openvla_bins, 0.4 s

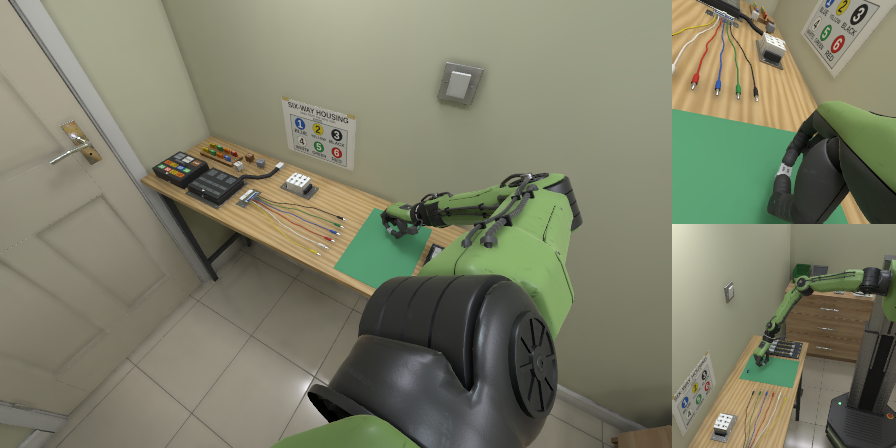R 173 23 908, -13 63 77, -53 -70 49, 4, tips 18 33 106, 18 59 108, 6 45 65, -10 42 58. Head -55 48. Camera 1527, 0 -67 -74

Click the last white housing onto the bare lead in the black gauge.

137 147 105 114 89 87 0 128 128 128 128 128 128 128 128 128 128 128 128 128 128
